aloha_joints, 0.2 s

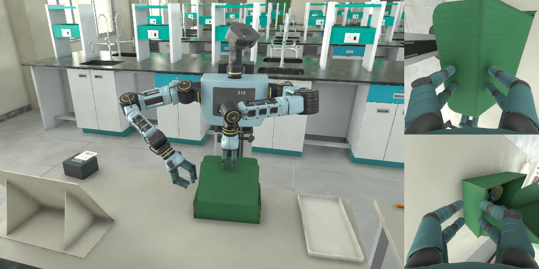R joints 58 75 -79 120 101 -43 -57, 422 -164 87, 18 64 -75, -2 76 64, 25, tips 18 -20 131, 19 21 131, -19 20 131, -19 -20 131. L joints 101 16 -97 90 109 -89 -108, 422 0 192, -15 0 -99, 99 -1 -15, 56, tips 18 36 131, 19 -36 131, -19 -37 132, -19 36 131. Torso joints 666. Base. Camera 1485 40 771, -91 -13 -40, -14 99 -1
[1.766, 0.276, -1.687, 1.564, 1.901, -1.554, -1.885, 0.50, 0.018, 0.036, 0.131, 0.019, -0.036, 0.131, -0.019, -0.037, 0.132, -0.019, 0.036, 0.131, 1.017, 1.315, -1.373, 2.091, 1.766, -0.749, -0.994, 0.22, 0.018, -0.020, 0.131, 0.019, 0.021, 0.131, -0.019, 0.020, 0.131, -0.019, -0.020, 0.131, 0.666, 0.000, 0.000, 0.000]

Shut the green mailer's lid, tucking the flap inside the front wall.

[1.766, 0.277, -1.687, 1.567, 1.900, -1.553, -1.883, 0.50, 0.018, 0.036, 0.131, 0.019, -0.037, 0.131, -0.019, -0.036, 0.131, -0.019, 0.037, 0.131, 0.997, 1.197, -1.345, 1.920, 2.032, -0.886, -1.187, 0.22, 0.018, -0.021, 0.131, 0.019, 0.020, 0.131, -0.019, 0.020, 0.131, -0.019, -0.020, 0.131, 0.666, 0.000, 0.000, 0.000]
